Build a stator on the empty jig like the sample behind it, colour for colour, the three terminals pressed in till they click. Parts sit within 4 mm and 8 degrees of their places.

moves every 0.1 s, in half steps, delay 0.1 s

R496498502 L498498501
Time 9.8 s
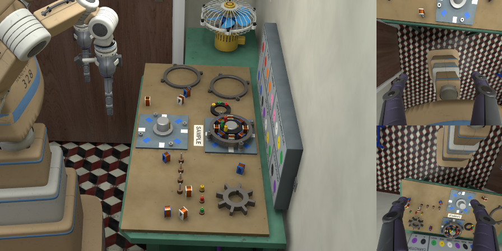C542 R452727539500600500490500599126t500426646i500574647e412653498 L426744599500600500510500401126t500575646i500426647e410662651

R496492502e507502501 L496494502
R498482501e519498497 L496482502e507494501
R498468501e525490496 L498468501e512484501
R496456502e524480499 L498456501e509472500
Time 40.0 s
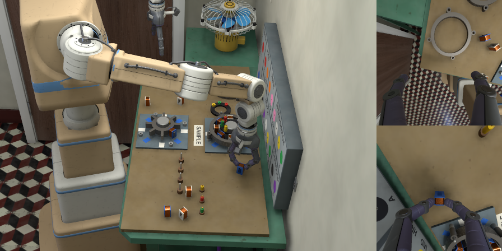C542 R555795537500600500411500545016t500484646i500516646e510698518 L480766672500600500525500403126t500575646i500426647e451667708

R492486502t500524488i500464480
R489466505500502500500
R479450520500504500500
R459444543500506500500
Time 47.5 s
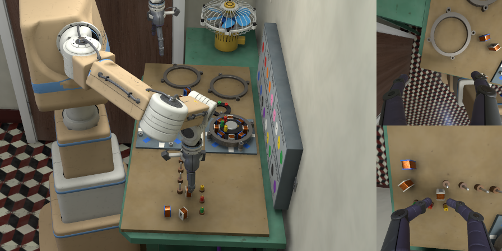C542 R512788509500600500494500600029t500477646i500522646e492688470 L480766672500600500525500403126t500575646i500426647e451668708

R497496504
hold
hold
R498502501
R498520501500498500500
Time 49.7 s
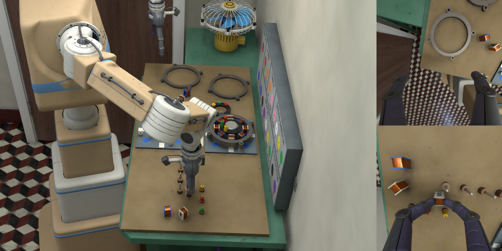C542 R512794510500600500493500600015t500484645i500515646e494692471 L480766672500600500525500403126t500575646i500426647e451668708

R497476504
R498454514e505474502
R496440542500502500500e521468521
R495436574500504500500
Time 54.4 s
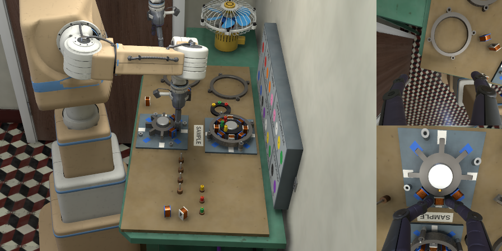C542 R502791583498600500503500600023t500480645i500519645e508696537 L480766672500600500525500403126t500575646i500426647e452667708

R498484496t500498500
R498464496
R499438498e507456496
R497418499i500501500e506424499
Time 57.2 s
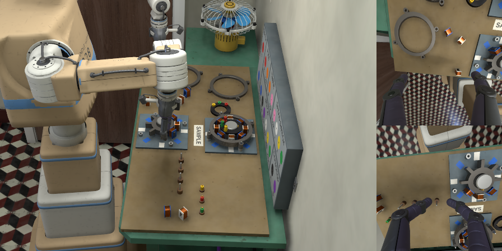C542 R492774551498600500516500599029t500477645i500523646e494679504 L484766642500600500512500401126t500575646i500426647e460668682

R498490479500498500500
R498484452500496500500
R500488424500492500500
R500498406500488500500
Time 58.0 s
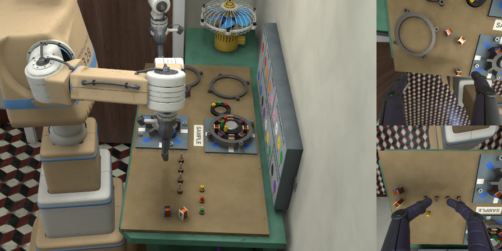C542 R493773524499600500505500600029t500477645i500523646e492677478 L484766642500600500512500401126t500575646i500426647e460668682

R500528393499484498500
R501530399499486498500
R500534415499488498500
R500536433499490498500
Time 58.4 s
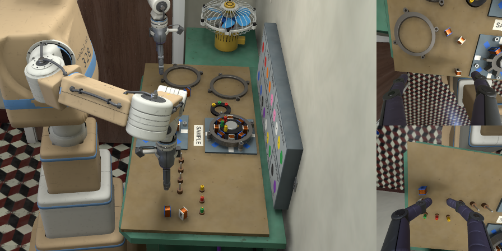C542 R494780500500600501492499600029t500477645i500523646e483680457 L484766642500600500512500401126t500575646i500426647e460668682

R500534460e480530474
R498530479498496501500e490532489
R498518492e501516502
Re504502504
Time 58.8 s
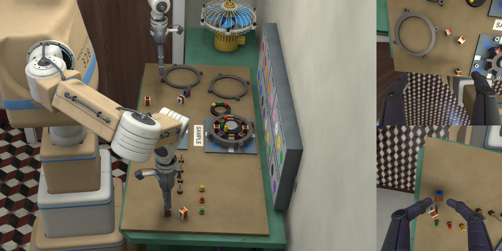C542 R494788490500600500487500599029t500477645i500523646e478686450 L484766642500600500512500401126t500575646i500426647e460668682

hold
R497494504
hold
R498502501
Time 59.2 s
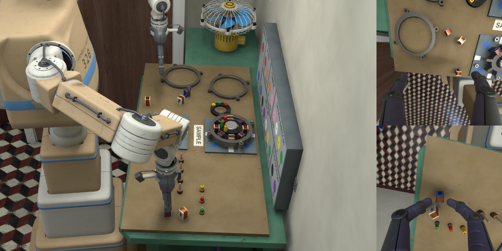C542 R494789490500600500487500599029t500477645i500523646e478686450 L484766642500600500512500401126t500575646i500426647e460668682

R498520501
R499536503
R499528503
hold
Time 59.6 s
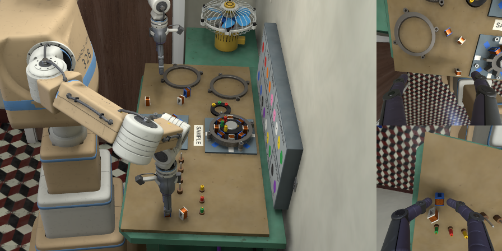C542 R494793490500600500487500599029t500477645i500523646e479689451 L484766642500600500512500401126t500575646i500426647e460668682

hold
hold
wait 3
R496496502
hold
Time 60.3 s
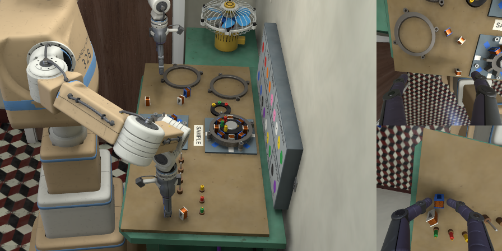C542 R494795490500600500487500599029t500477645i500523646e479690451 L484766642500600500512500401126t500575646i500426647e460668682

hold
R498498501
Rt500504500i500496500
hold
Ri500496500
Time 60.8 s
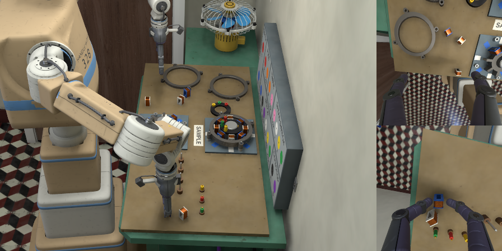C542 R494795490500600500487500599025t500479645i500521646e479690452 L484766642500600500512500401126t500575646i500426647e460668682

Rt500504500i500496500
Ri500496500
Rt500504500i500496500
Rt500504499i500493498
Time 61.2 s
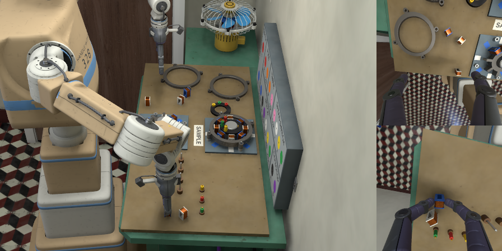C542 R494795490500600500487500599018t500483646i500518647e479690452 L484766642500600500512500401126t500575646i500426647e460668682

Rt500513494i500479490
Rt500522488i500466481
Rt500524487i500465479
R497494504t500524488i500464480
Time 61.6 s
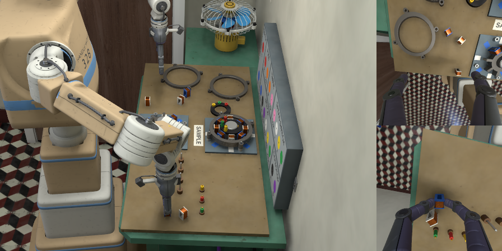C542 R494795490500600500487500599014t500485645i500516646e479690451 L484766642500600500512500401126t500575646i500426647e460668682

R494482514500498500500
R490470530500494500500
R482470563500488500500
R475476593500482500500
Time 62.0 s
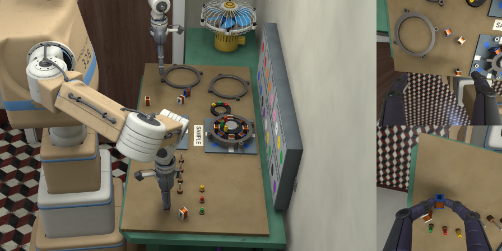C542 R493791495500600500484500599014t500485645i500516646e480688453 L484766642500600500512500401126t500575646i500426647e460668682

R470480614500476500500
R467484617500474500500e548500613
R465488618500472500500
R464492621500468500500
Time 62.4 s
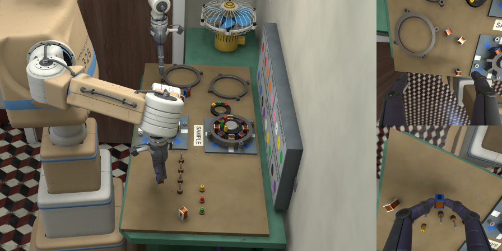C542 R487787520500600500466500594014t500485645i500516646e490688472 L484766642500600500512500401126t500575646i500426647e460668682

R465494618500468500500
R467494617502468499500
R468498615503472501500e491506616
R467500613503474501500e482502616
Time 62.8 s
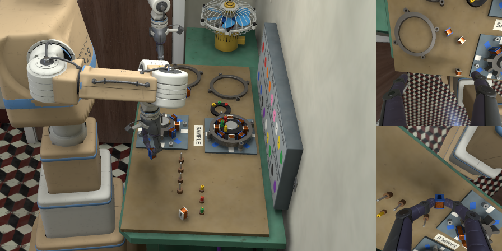C542 R480787547500600500444500583014t500485645i500516646e494690500 L484766642500600500512500401126t500575646i500426647e460668682

R471504598502478499500e476506599
R476508581502484499500
R485516555502490499500
R491520527502494499500
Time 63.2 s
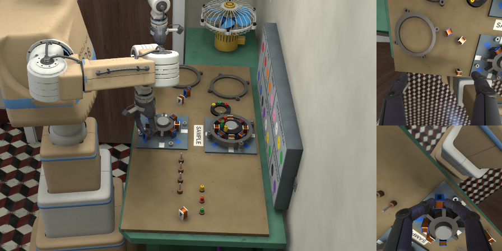C542 R474788567500600500433500574014t500485645i500516646e489692522 L484766643500600500512500401126t500575646i500426647e460668682

R494512510
R498502501 L498496496
hold
hold
hold
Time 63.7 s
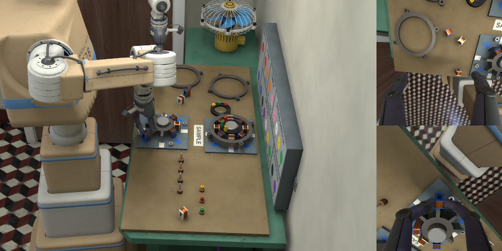C542 R474791570500600500431500573014t500485645i500516646e487694526 L484766642500600500512500401126t500575646i500426647e460668681

hold
R498498496
R497498495
hold
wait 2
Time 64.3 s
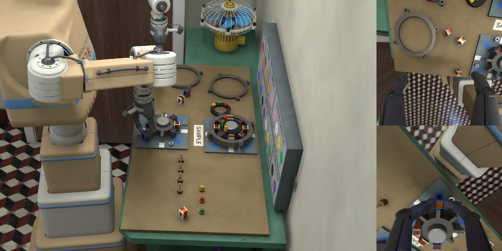C542 R473791569500600500431500573014t500485645i500516646e487694526 L484766642500600500512500401126t500575646i500426647e460668682

R503498501502498499500
R508500503506498499500
R512500505
R511498508
R510498511
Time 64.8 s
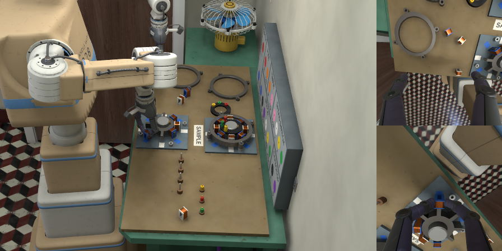C542 R475792571501600503431498572014t500485645i500516646e488695525 L484766642500600500512500401126t500575646i500426647e460668681

R513498512
R513498512
R509498509
R504498504
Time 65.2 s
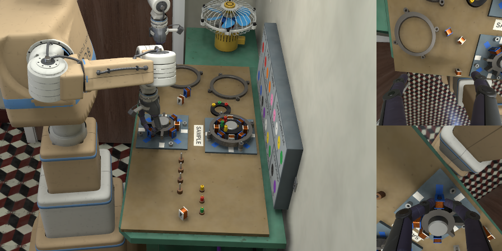C542 R478792574500600503431498572014t500485645i500516646e487694526 L484766642500600500512500401126t500575646i500426647e460668682

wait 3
Rt500512495i500480492
Rt500501500i500499500
Rt500498500i500502500
R498498496t500496500i500504500
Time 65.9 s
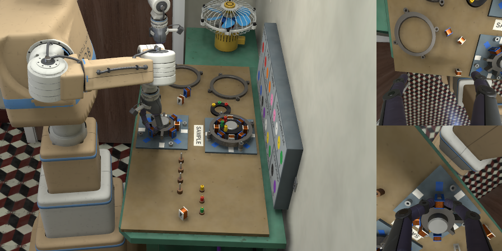C542 R479792574501600503431498572017t500483645i500517646e487694527 L484766642500600500512500401126t500575646i500426647e460668681

hold
hold
Rt500498500i500502500
Rt500497500i500502500
R498484496t500497501i500502500
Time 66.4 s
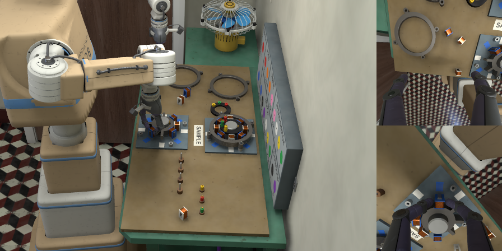C542 R479792574500600503431498572025t500479645i500521646e487694527 L484766642500600500512500401126t500575646i500426647e460668681

R499460494
R507452470
R519464430
R529478401
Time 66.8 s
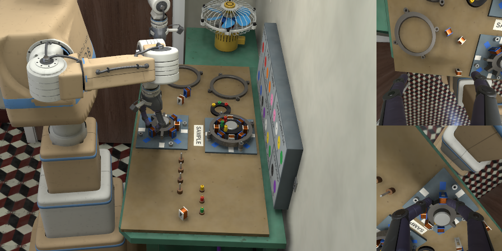C542 R481784570501600503431498572029t500477646i500522646e489690523 L484766642500600500512500401126t500575646i500426647e460668681

R535488386498502501500e524478401
R535492382
R533494383498502501500
R533498383
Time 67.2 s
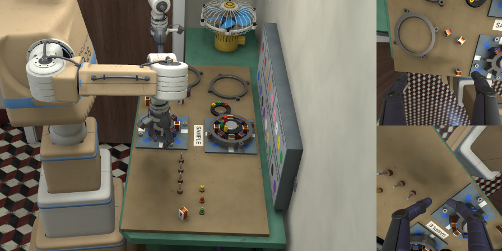C542 R488782545501600503432498573029t500477646i500522646e494685501 L484766642500600500512500401126t500575646i500426647e460668681

R535500382497502499500
R535502382
R534502385498502501500e477488409
R533504383496502502500
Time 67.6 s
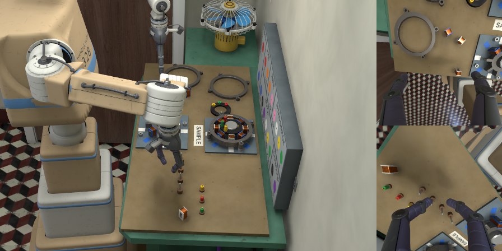C542 R496783519501600502433499574029t500477646i500522646e492684476 L484766642500600500512500401126t500575646i500426647e460668682

R533506387
R530508400
R527510411497502499500
R520514432e476518465
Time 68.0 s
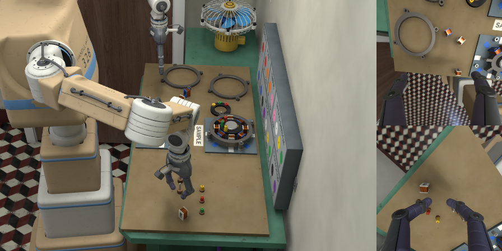C542 R504785495500600501433499574029t500477646i500522646e484682458 L484765642500600500512500401126t500575646i500426647e460668682

R512520458
R504516478
R501506493
hold
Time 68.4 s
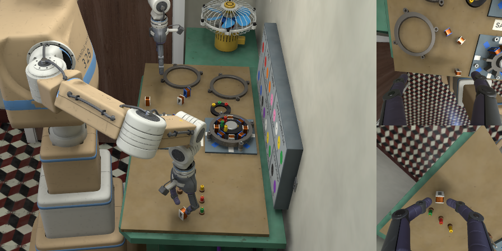C542 R506789487500600500434500575029t500477646i500522646e480685453 L484765642500600500512500401126t500575646i500426647e460668682

hold
hold
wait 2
R497496504
hold
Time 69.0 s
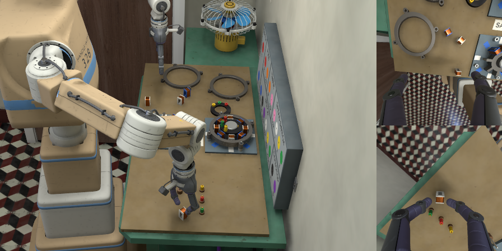C542 R506789487500600500434500575029t500477646i500522646e480686453 L484766642500600500512500401126t500575646i500426647e460668682

hold
hold
R496520502500502500500
R497540504500504500500
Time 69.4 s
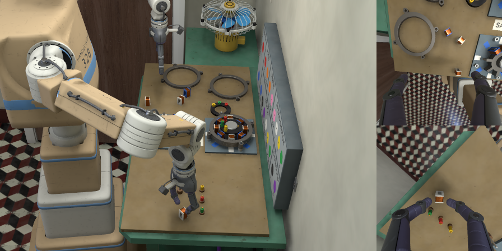C542 R506789488500600500434500575029t500477646i500522646e481686453 L484766642500600500512500401126t500575646i500426647e460668682

R499528503
hold
hold
hold
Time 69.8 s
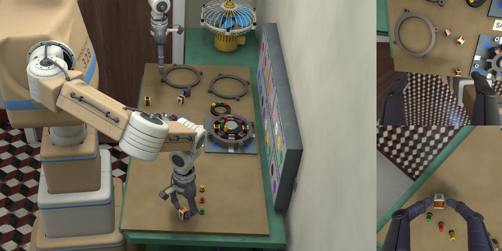C542 R506795488500600500435500576029t500477646i500522646e481689455 L484766642500600500512500401126t500575646i500426647e460668682

Rt500505500i500496500
hold
Rt500505500i500496500
Rt500505500i500496500
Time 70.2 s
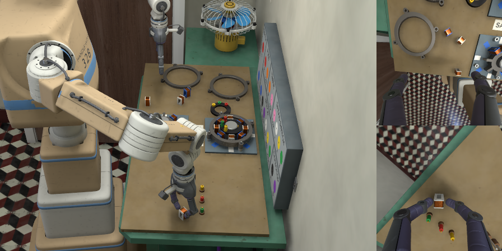C542 R506795488500600500435500576023t500480646i500520646e481689455 L484766642500600500512500401126t500575646i500426647e460668682

Rt500505500i500496500
Rt500501500i500499500
Rt500510496i500485494
Rt500519491i500471486
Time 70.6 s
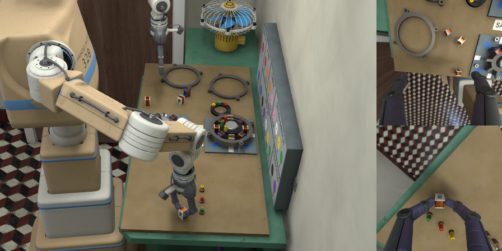C542 R506795488500600500435500576018t500483647i500518647e481689455 L484766642500600500512500401126t500575646i500426647e460668682

Rt500526486i500463479
hold
R496484502t500526486
R495462507500496500500t500525487i500464479
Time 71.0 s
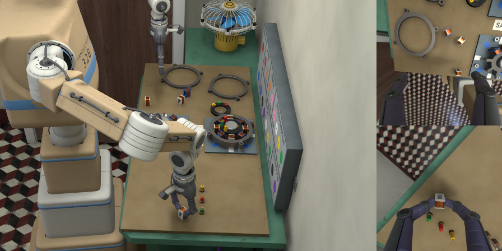C542 R506794488500600500435500576014t500485645i500516646e481689455 L484766642500600500512500401126t500575646i500426647e460668682

R490448530500488500500
R483440564500480500500
R476444595500472500500
R472460613500466500500e545478576
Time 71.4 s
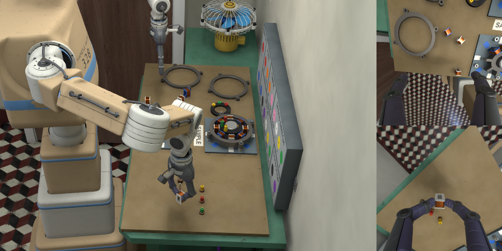C542 R504783498501600500427500568014t500485645i500516646e483684456 L484765642500600500512500401126t500575646i500426647e460668682

R468476619500462500500e545486594
R467486622501458502500e541496605
R467494626501456502500e533504615
R467502622500458500500e524510620
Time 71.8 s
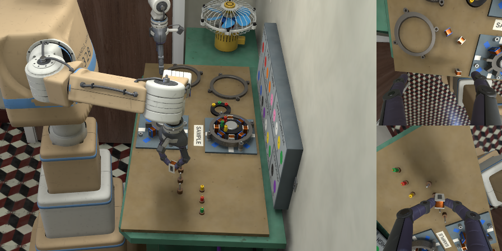C542 R498779524500600500410500543014t500485645i500516646e492681476 L484766642500600500512500401126t500575646i500426647e460668682

R467510622500460500500e510514623
R469514616500464500500
R470522609502468499500
R475530589502476499500
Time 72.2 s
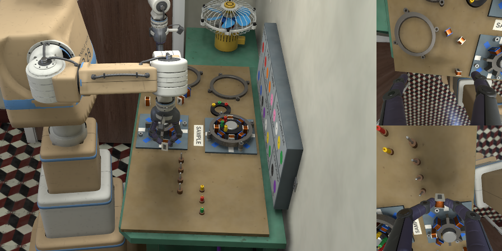C542 R491782551500600499401500515014t500485645i500516646e494684503 L484766642500600500512500401126t500575646i500426647e460668682

R482536563502482499500
R489538532502488499500
R495528512502494499500
R498510501
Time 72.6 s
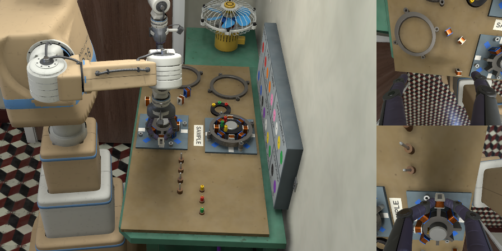C542 R488790563500600499400500503014t500485645i500516646e491690518 L484766642500600500512500401126t500575646i500426647e460668682

hold
hold
hold
hold
hold
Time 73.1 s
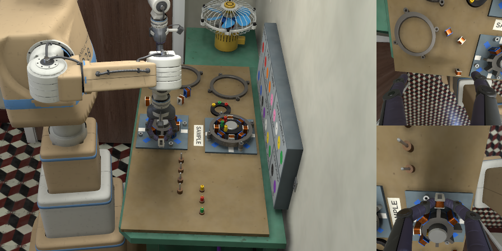C542 R488791563500600500400500503014t500485645i500516646e491692518 L484766642500600500512500401126t500575646i500426647e460668682

R497498495
hold
R498498496
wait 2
R500498504503500501500
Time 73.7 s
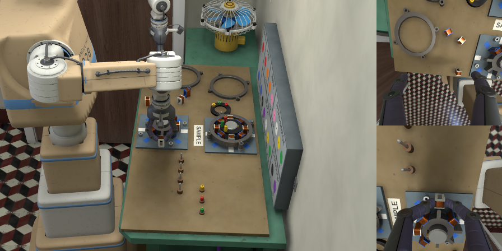C542 R488791563500600500400500503014t500485645i500516646e491692518 L484766642500600500512500401126t500575646i500426647e460668682

R501498511506500504500
R500498513
R500498513
R497496517
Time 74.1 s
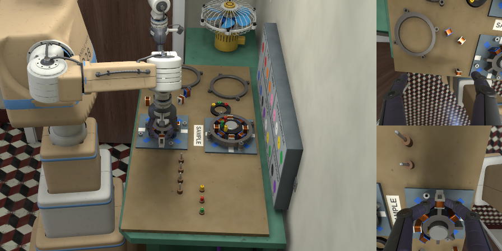C542 R489792565499600503400498503014t500485645i500516646e491692518 L484766642500600500512500401126t500575646i500426647e460668682

R498496519
R497498517
R500498513
R499496507
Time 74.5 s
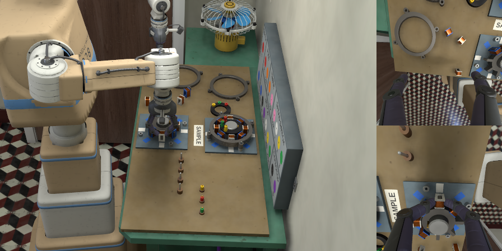C542 R489792570499600502400498503014t500485645i500516646e489693522 L484766642500600500512500401126t500575646i500426647e460668682

hold
hold
R498498496
Rt500519491i500471486 L496498497t500495500i500506500
Rt500507498i500489497 L492500488t500488500i500512500
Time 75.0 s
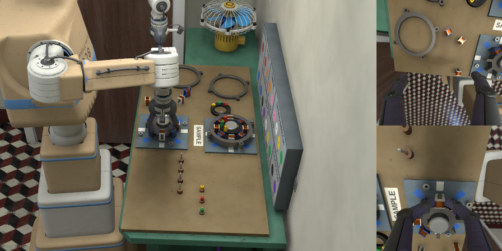C542 R489791570499600503400499503014t500485645i500516646e489693523 L484766642500600500512500401126t500574646i500426647e460668682

Rt500499500i500501500 L487502479500502500500t500488500i500511500
Rt500497500i500503500 L486504476t500490500i500511500
Rt500495499i500504499 L487506475t500493500i500511500
Rt500493500i500505500 L484508472500502500500t500495500i500511500
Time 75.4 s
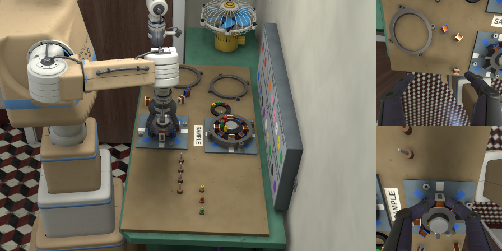C542 R489791570499600503400499503020t500482646i500519646e489693523 L482767638500600500511500401102t500560646i500441647e462669680

Rt500495500 L481512471500504500500t500495500i500511500
Ri500502500 L481516467t500494500i500511500
R498492496 L479520463500504500500t500493500i500511500
R500472496 L479522463500504500500t500492500i500511500
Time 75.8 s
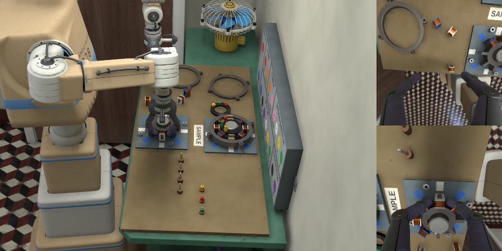C542 R489791570499600502400499503029t500477645i500523646e489693523 L478771632500600500509500400081t500552646i500455647e465671676

R499450489 L479522463500504500500t500492500i500512500
R504436464 L483524471500504500500t500492500i500512500
R510430435 L487528478t500492500i500512500
R514436412 L488528481500502500500t500490500i500506500
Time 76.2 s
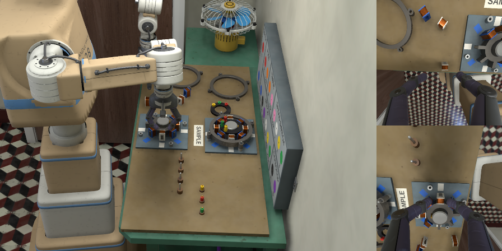C542 R490780565499600503400499503029t500477646i500523646e491686518 L475777625500600500505500400057t500542646i500469647e470676669

R517444400497500499500e514446408 L489526483500504500500t500488500i500506500
R520452389 L490526485t500488500
R520462389 L492524488t500496499i500508498
R520470387 L495520494499502498500t500483494i500528489
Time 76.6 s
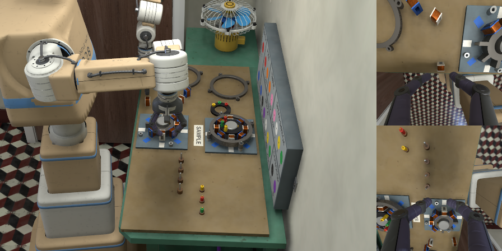C542 R494769543500600502400500503029t500477646i500523646e494675497 L473783622499600500504500400036t500528647i500476647e472681666

R520472385496500500500 L496516497t500494499i500507498
R520480392 L496516497t500485496i500515494
R517488400 L497516499t500505503i500485505
R514500417e473498433 L497508499
